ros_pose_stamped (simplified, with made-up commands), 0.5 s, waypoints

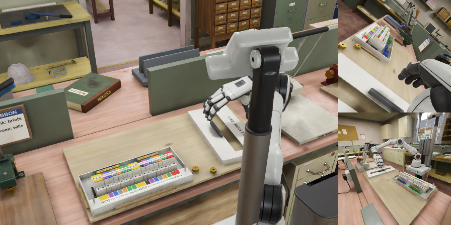R 600 -250 109, 8 20 -98, 14 97 21, 136, tips 23 -34 165, 30 164 167, 6 166 167, -18 167 161, -39 161 136. Base. Camera -524 566 1009, 77 -36 -53, -44 -90 -3
pose: {position: {x: 0.6001, y: -0.2496, z: 0.1093}, orientation: {x: 0.072, y: 0.991, z: 0.103, w: 0.034}}
gripper: {position: 0.1363}
thumb: {thumb_x: 0.0225, thumb_y: -0.0336, thumb_z: 0.1652}
index: {index_x: 0.0298, index_y: 0.1637, index_z: 0.1666}
middle: {middle_x: 0.0057, middle_y: 0.1656, middle_z: 0.1666}
ring: {ring_x: -0.0180, ring_y: 0.1674, ring_z: 0.1608}
little: {little_x: -0.0394, little_y: 0.1612, little_z: 0.1357}
base: {forward: 0.0000, left: 0.0000, turn_left: 0.000}

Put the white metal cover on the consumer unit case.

pose: {position: {x: 0.6002, y: -0.2498, z: 0.0997}, orientation: {x: 0.073, y: 0.992, z: 0.102, w: 0.033}}
thumb: {thumb_x: 0.0215, thumb_y: -0.0366, thumb_z: 0.1632}
index: {index_x: 0.0298, index_y: 0.1682, index_z: 0.1629}
middle: {middle_x: 0.0058, middle_y: 0.1696, middle_z: 0.1645}
ring: {ring_x: -0.0179, ring_y: 0.1702, ring_z: 0.1591}
little: {little_x: -0.0397, little_y: 0.1658, little_z: 0.1316}
base: {forward: -0.0001, left: -0.0002, turn_left: 0.000}
